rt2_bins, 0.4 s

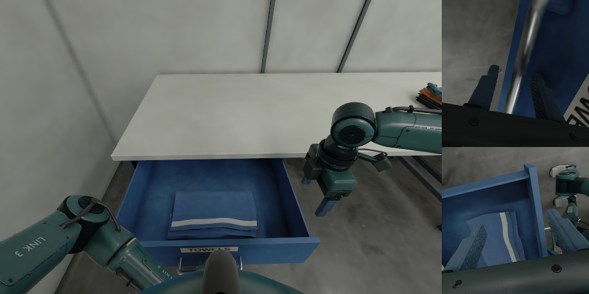R 384 -225 933, -1 0 -100, -100 -3 0, 80. L 289 35 687, 62 0 -79, 79 1 62, 43. Base. Head 0 42. Camera 113 0 1334, 74 0 -67, 0 -100 0

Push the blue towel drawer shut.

0 128 128 128 128 128 128 70 128 128 128 128 127 128 188 128 128 128 128 128
